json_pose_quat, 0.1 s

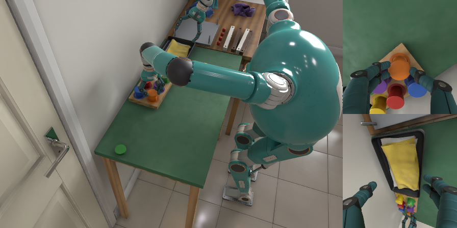R 533 -271 137, 40 32 -86, -92 14 -38, 100, tips 0 -59 146, 12 58 147, -12 57 147. L 565 150 71, -2 0 -100, 71 70 -1, 38, tips 0 28 145, 12 -27 147, -12 -28 146. Base. Camera 181 1010 1009, 21 -62 -76, -94 -33 1
{"right": {"position": [0.533, -0.271, 0.137], "rotation": [0.265, -0.657, 0.706, -0.021], "gripper": 0.100, "thumb": [0.000, -0.059, 0.146], "index": [0.012, 0.058, 0.147], "middle": [-0.012, 0.057, 0.147]}, "left": {"position": [0.565, 0.150, 0.071], "rotation": [0.007, -0.385, -0.923, 0.004], "gripper": 0.038, "thumb": [0.000, 0.028, 0.145], "index": [0.012, -0.027, 0.147], "middle": [-0.012, -0.028, 0.146]}, "base": [0.000, 0.000, 0.000]}

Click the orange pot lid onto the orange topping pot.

{"right": {"middle": [-0.012, 0.058, 0.147]}, "left": {"position": [0.565, 0.150, 0.066], "gripper": 0.024, "thumb": [0.000, -0.005, 0.131], "index": [0.012, 0.000, 0.137], "middle": [-0.012, 0.000, 0.136]}}
